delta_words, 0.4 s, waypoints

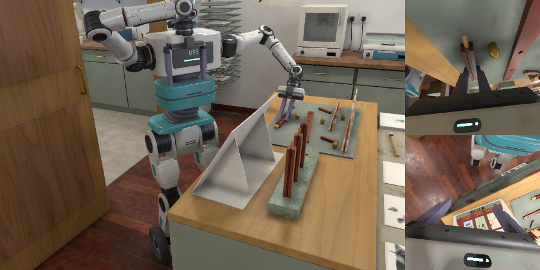R -69 334 1228, 0 100 0, 87 0 49, 128. L 386 635 1539, -34 74 -57, 86 0 -52, 23. Base. Camera 663, -1 42 91, 100 3 0

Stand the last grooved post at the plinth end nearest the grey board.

R right 0 L left 1 up 46 near 17 tipaway 4 cw 9 tipright 3 close 23 B500500500
